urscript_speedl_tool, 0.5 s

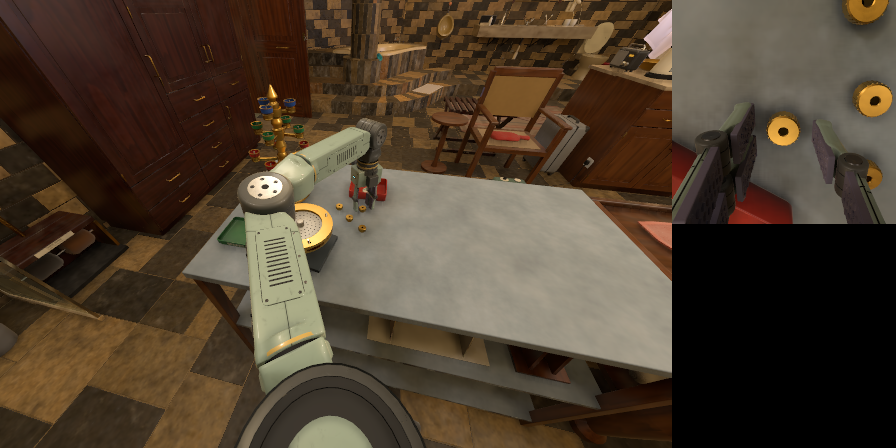R 94 493 611, 0 100 0, -91 0 -41, 42. Base. Head -3 44. Camera 524, 0 69 72, 100 0 0

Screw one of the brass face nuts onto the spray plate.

speedl(in_tool([0.000, 0.000, 0.018, 0.01, -0.01, 0.00]), a=5)
rq_move(250)
set_base([0.000, 0.000, 0.000])
set_head([0.00, 0.00])
